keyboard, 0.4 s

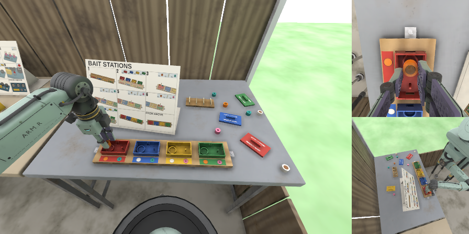R -267 450 309, 0 100 0, 3 0 100, 24. Base. Camera 523, 0 72 70, 100 0 0

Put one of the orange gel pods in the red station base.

> f9 x4
